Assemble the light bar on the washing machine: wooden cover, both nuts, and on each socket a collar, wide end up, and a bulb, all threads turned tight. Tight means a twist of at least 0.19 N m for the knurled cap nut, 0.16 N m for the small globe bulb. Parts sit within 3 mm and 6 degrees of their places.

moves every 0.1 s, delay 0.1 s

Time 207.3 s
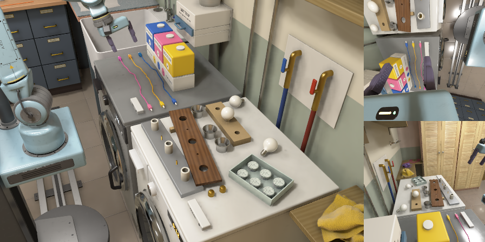C537 R438634535533594489418522448072e353570502

hold
B500505500
B500518500
B501533501
B501544501
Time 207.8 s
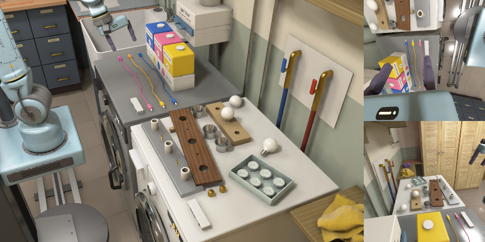C537 R437634539533594489418522448072e352570505

B500544501
B501535500
B501519500
hold
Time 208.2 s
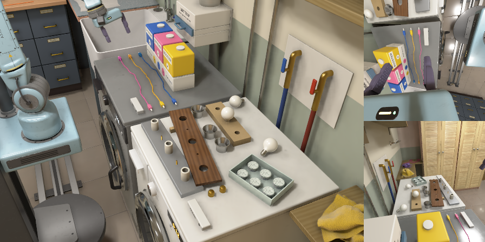C537 R430634556533594489418522448072e344570521

hold
hold
hold
hold
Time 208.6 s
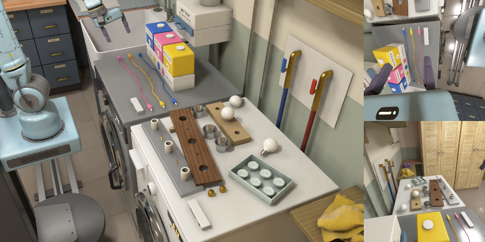C537 R430634556533594489418522448072e344570522

hold
hold
R500500499500500500468
R503500497499501501500
R507500492497503503500
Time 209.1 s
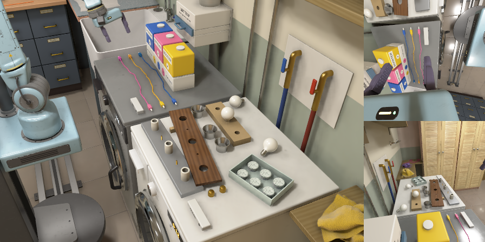C537 R430634555533594489418522448071e344570522

R516500482493506507500
R526500471488509510500
R533501463486511511500
R536501459486511511500
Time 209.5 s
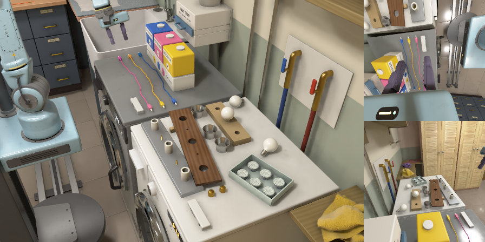C537 R436634548522595476412509453040e354569524

R536500457488510509500
R537500457491509507500
R536500457494508503500
R537501457498506499500
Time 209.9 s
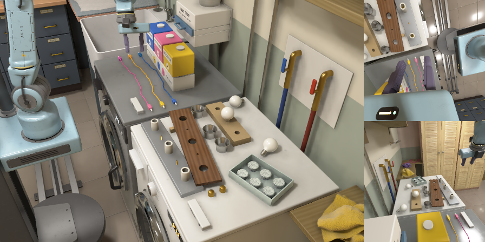C537 R452634530505591458406490467040e375570525

R537501458502504495500
R537500458507502492500
R536500458511500489500
R536500458515498485500
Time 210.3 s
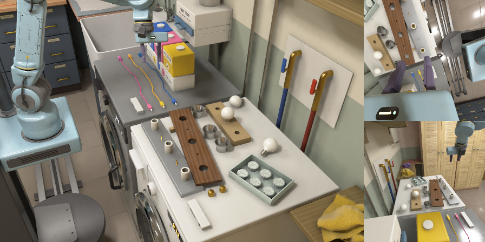C537 R469634512506592461404495474040e386573521

R537501457520497482500
R537501458523496480500
R534502461524495480500
R530507465523495481500
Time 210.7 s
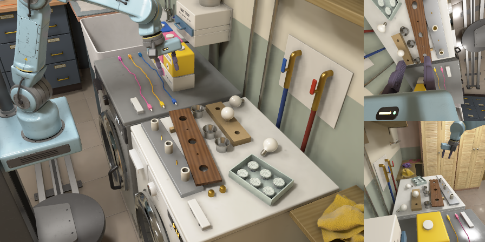C537 R484635494529595487407525473040e390575512

R522518474517497485500
R512529486509499491500
R505538497504499496500
R501543500
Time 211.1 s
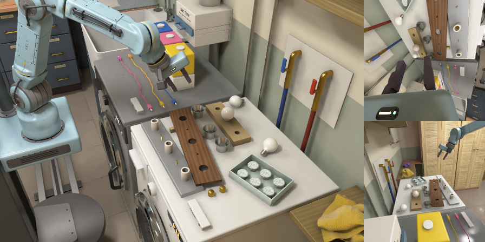C537 R494642482547587511415548478040e395578501

R500544501
R500544502
R500544500
R499545500
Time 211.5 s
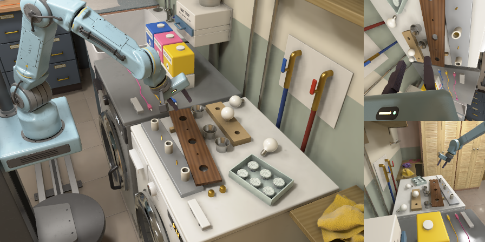C537 R495661483548587513416550478040e400582496

R499545501
R500544501
R500545500
R499544500
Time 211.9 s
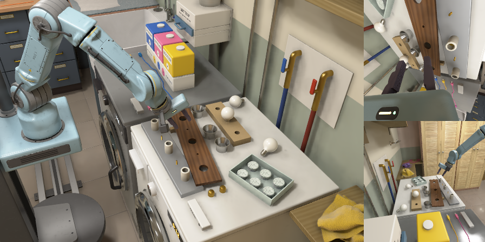C537 R495681483548587512416550478040e407587489

R499541500
R499536500
R500524500
R500512501
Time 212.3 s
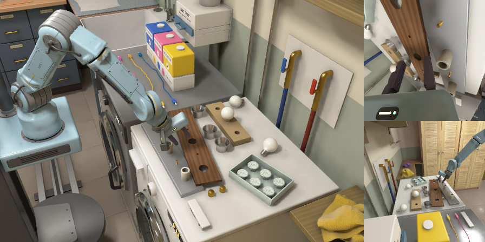C537 R494698482548587512416549478040e414596481

R500504500
R500502500
R500500500
hold
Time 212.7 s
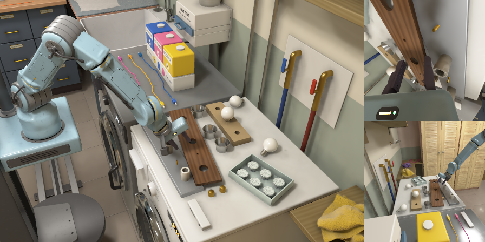C537 R494702482548587512416549478040e415598480

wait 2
R502503500
R504508500500500499500
R507514500
R508516501
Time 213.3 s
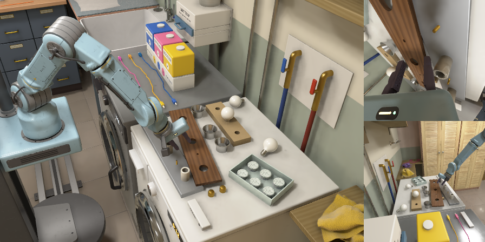C537 R495703483548587512416550478040e416599479

R508514501
R506508501
R507503501
R510500503
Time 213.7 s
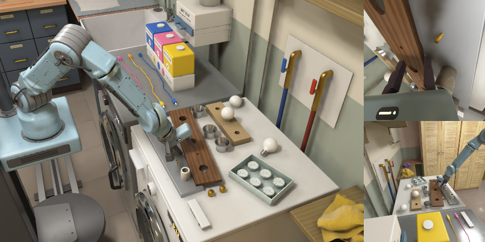C537 R498709483549586512416550478040e420603477

R511500503
R511500503
R507500501
R503498501
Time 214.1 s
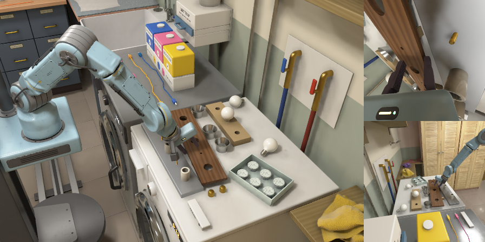C537 R503709484549586512416550478040e423605480

R499491500
R497485500
R493485505501499498500
R491490513502498495500
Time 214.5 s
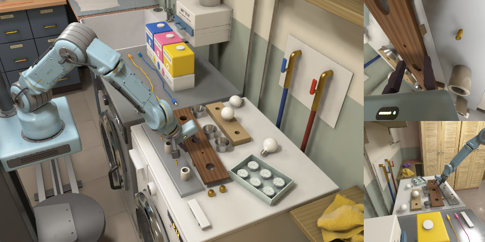C537 R503705484549586512416550478040e422603481

R487497522503497491500
R485501529504496488500
R484502532504496487500
R486502530504496487500
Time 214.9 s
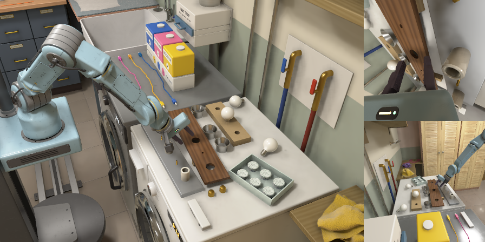C537 R497704493558580518424561477040e415603471

R490501523503497490500
R494501513502498494500
R497501507
hold
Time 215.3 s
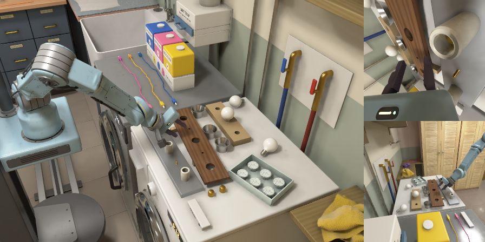C537 R493704503568570524435572476040e411609460

hold
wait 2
R501500499
hold
hold
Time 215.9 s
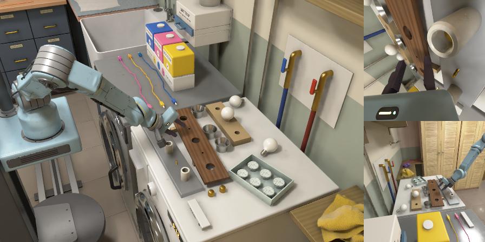C537 R493704503568569524435572476040e411610460

hold
R501503500
R503507501501501499492
R507514501501501498500
R510518502501501498500
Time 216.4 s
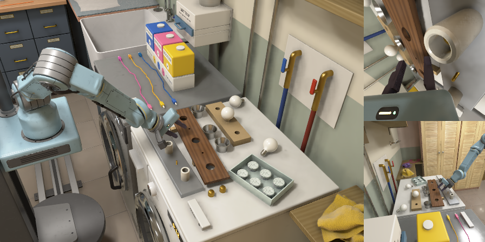C537 R494706503569568524435573477037e412611459

R511517503501501498500
R511512503
R509508502
R506505502
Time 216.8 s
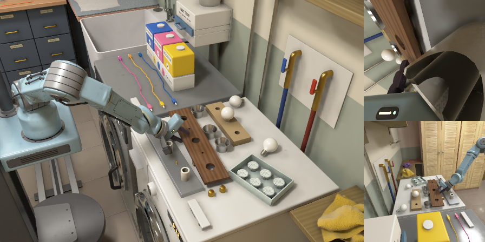C537 R498713504570567524437575479032e418619457

hold
hold
R500500500500500500468
hold
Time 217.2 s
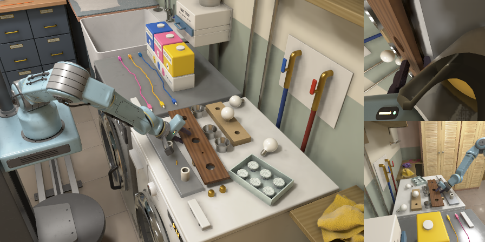C537 R499714504570567524437575479032e419621457

hold
hold
hold
hold
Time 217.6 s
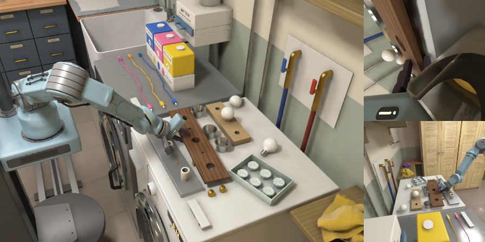C537 R500713505572565524438576478025e419621457

hold
R499503500500500502500
R499500500500500501500
R499495500502500498500
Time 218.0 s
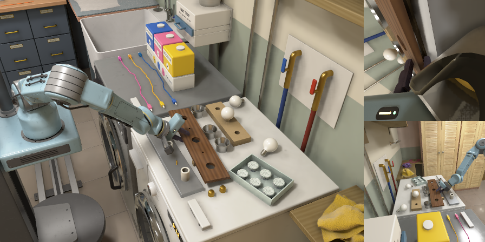C537 R500712505573564525440577479023e418622456

R499489500503500494500e488511483
R499483499504500491500
R498480499505501489500
R496480498506500487500
